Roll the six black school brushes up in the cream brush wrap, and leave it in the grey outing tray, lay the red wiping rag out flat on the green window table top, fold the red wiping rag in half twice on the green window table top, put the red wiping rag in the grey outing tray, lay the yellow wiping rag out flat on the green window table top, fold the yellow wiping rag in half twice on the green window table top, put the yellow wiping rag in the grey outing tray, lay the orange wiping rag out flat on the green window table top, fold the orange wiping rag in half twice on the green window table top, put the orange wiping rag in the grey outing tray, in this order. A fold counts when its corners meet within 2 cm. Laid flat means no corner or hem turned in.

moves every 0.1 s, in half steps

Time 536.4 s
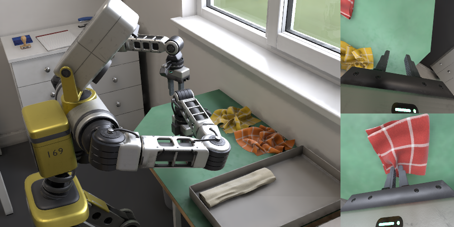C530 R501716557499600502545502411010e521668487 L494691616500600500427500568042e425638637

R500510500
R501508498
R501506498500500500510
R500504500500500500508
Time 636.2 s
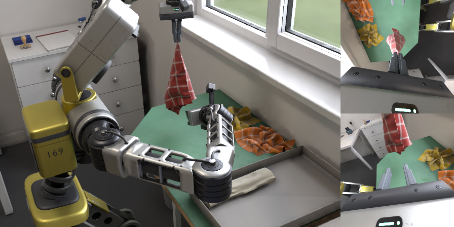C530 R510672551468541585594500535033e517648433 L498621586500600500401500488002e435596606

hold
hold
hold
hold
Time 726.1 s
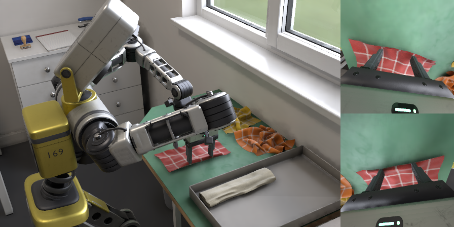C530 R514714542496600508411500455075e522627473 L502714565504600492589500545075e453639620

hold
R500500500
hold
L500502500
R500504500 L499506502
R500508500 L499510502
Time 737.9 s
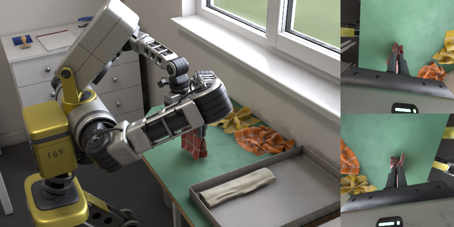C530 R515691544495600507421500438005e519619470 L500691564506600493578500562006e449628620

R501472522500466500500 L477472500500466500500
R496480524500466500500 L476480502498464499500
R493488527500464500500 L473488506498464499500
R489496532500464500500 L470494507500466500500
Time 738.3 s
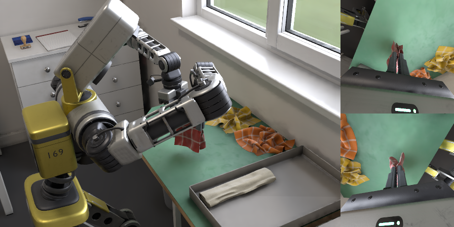C530 R514687549493600505440500420005e519619474 L494687565508600494560500580006e444623622

R486498533500466500500 L468498508500466500500
R483500537502466501500 L467500510499464502500
R481502538502464501500 L466502512499464502500e473484510
R478500541500464500500 L465502511500466500500
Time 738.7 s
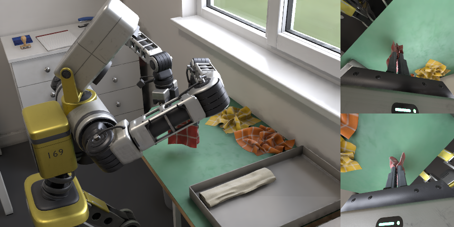C530 R511687557491600504463500407005e519621482 L487687567509600496537500593006e439620624

R476500540500466500500 L465500511500466500500
R475500542500466500500 L466500512500464500500
R475502542500466500500 L468500512500464500500
R473500543499464502500 L469500511500464500500
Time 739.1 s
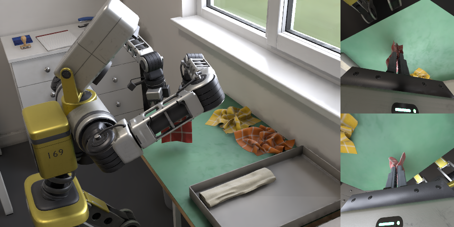C530 R505687566490600501488500401005e516623493 L480687569510599499512500599006e433618626

R473500543502464501500 L469500511500464500500
R473500542502466501500 L471500509500466500500
R472500539500466500500 L473500510500466500500
R472500539500466500500 L476500509500464500500e482486502
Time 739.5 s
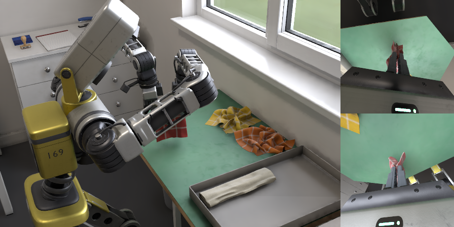C530 R499687575490599498514500401005e513626503 L474687571511599501486500599006e429617628

R474502538500466500500 L478500507500464500500e485484499
R476500534500466500500 L484500505500468500500
R477500530500470500500 L485500506500470500500
R481500525500476500500 L488500504500476500500
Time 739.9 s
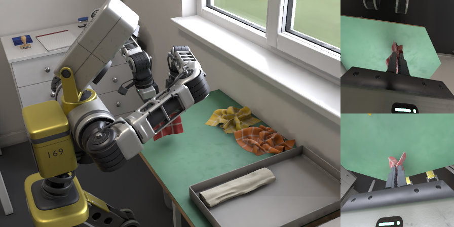C530 R494687582490599496537500407005e508628512 L470687572510599504463500593006e426614628

R485500518500480500500 L490500503500480500500
R489500513502486501500 L493500502500486500500
R493500508 L495500502500492500500
R496500505500498500500 L497500501
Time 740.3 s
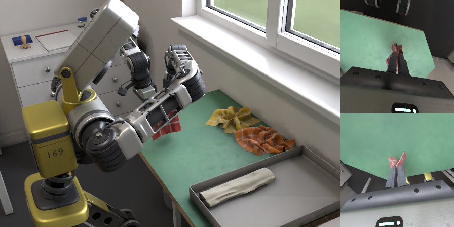C530 R492687584490599495544500410005e506629515 L469687573510599505455500589006e425614628

hold
hold
R501500498500500500500
hold
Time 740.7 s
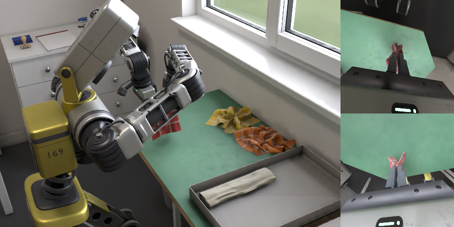C530 R492687584490599495545500411005e505629515 L469687573510599505455500589006e425614628

hold
hold
R503504499513500506500 L501502498513500505500
R503508497523500514500 L501506496526500511500
R505508491528500518500 L505508491532500513500
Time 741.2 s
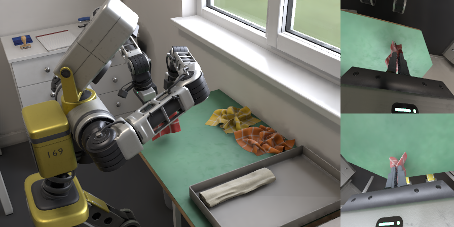C530 R492688584486599503544509411005e509630511 L469688572506599514456490589006e430611624

R503508491528498516500 L506510489532500513500
R506512487530498517500 L507512486530500512500e568476424
R510516482528500516500 L508516482530500512500
R513518475525500515500 L512518477528500512500
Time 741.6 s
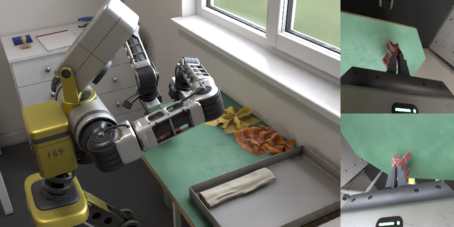C530 R494690581474594523542533416005e519636497 L471690569497593536458467584006e445606608

R513520468521500513500 L515520469522500510500
R517522462518500510500 L519522462518500508500
R521524457514498507500 L521524458515502505500
R524526455509498505500 L522528455509502503500
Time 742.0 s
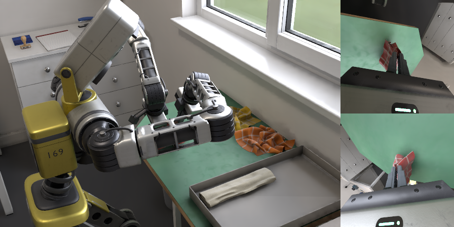C530 R497695573467587536540547421005e524643482 L475695562492587549461452578006e458609592

R521530457505500504500 L522530455506500502500
R521536458503500503500 L521536458504500501500
R521540458503500503500 L520538460
R519540464 L519540464502500501500
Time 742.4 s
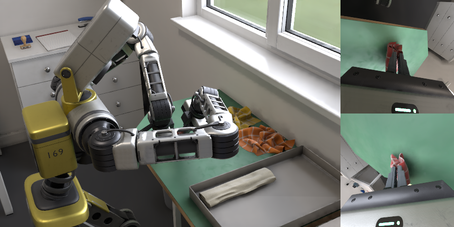C530 R502702564464585539539551423005e526649471 L479702553491585552461449577006e466615581

R515540467e500512468 L515540467e526540469
R514538471 L514538471e524548479
R513534475 L513534475e522554493
R512530479 L510530478e518552496
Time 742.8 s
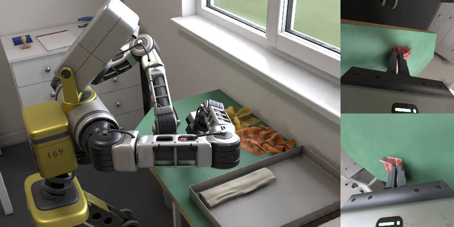C530 R505710558464585539538551423005e526652465 L482710546490585552461448576006e471625576

R510528482 L508528482e513538492
R507522486 L507522486e509526492
R506516489 L506516489e508526496
R503510491 L505510491e506524502
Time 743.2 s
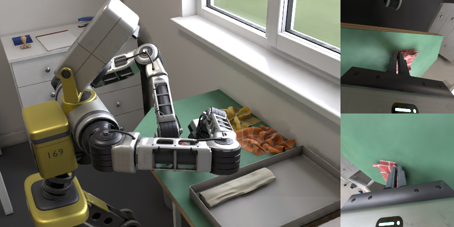C530 R507715555464585539538551423005e526654463 L484715543490585552461448576006e473633575

R504506493 L503506492e504518499
Le502510501
hold
hold
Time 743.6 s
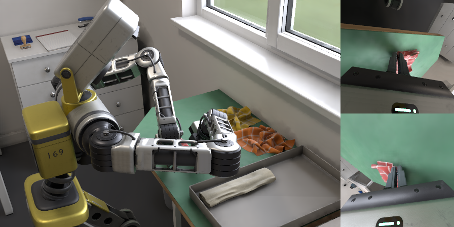C530 R507716554464585539538551423005e526655462 L484716542490585552461448576006e474635575

hold
R497496503500500500513 L499498504500500500512
R495494509500500500528 L497494509500500500527
R494492513 L494492513
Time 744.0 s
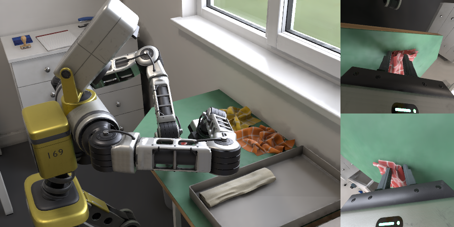C530 R506715555464585539538551423033e526654463 L484715544490585552461449577033e473634576

R496494511500500500515 L495494509498500499516
R495492513 L494492513
R494494511 L496496511
R495494509
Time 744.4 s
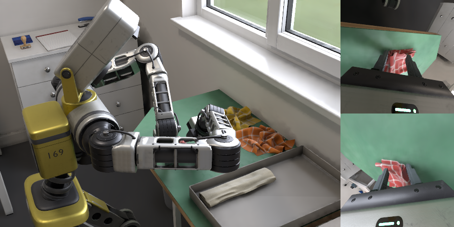C530 R505713558464585539539551423048e526653465 L482713546490585552461449577048e473633579

L499496502
R504498493496500499500 L503496492496500499500
R507494486493500496500 L507494486492500497500
R510492482491500495500 L508492484491500495500
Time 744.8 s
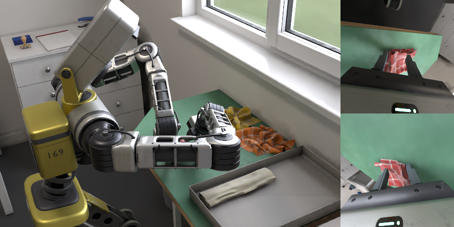C530 R506712556466587536539548422048e526652465 L483712544492587549461452578048e472632580

R508492482491500495500 L510492482491500495500
R508492482491500495500 L510492482491500495500
R508492482489500494500 L508492482491500495500
R510492482489500496500 L508492482491500495500
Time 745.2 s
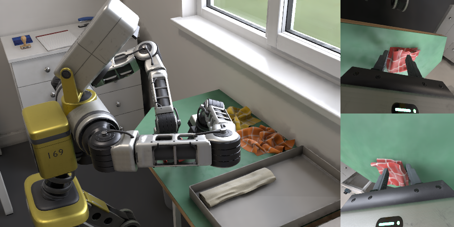C530 R508710552469590530541541418048e526649464 L485711540495590543459459581048e472631580

R508494482491500497500 L508494484491500497500
R510494482491500495500 L510494482489500496500
R508494484491500495500 L508492484489502496503
R509492486494494494500 L503492491492506497500
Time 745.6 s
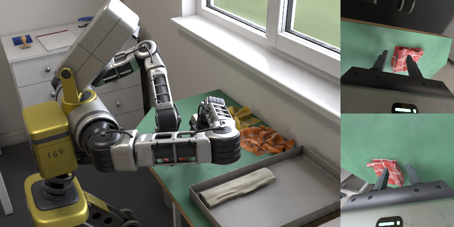C530 R510709548472593524543534416048e526646464 L487709537498593536459466585051e472631582

R508490488496488492500 L501490498493512502500
R511488487496486492500 L497488503490516503500
R513486487496484492497 L496488507490518503504
R513484486496484492497 L497488509493518502500
